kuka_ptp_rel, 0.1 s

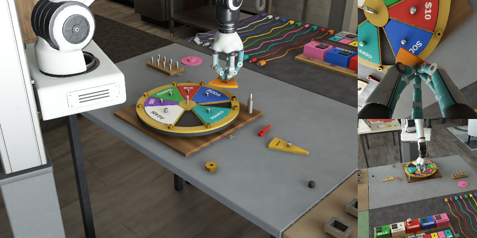R joints -16 41 100 -2 40 9, 588 142 103, -1 -2 -100, 99 14 -1, 7, tips 0 -12 146, 12 -4 146, 7 9 146, -6 9 146, -11 -3 146. Torso joints 733. Base. Camera -122 -1047 725, 36 79 -50, 91 -42 -2

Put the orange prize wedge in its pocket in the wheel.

PTP_REL {A1 0.66, A2 -2.74, A3 5.02, A4 -0.56, A5 -2.17, A6 -2.73}
GRIP(0.0)
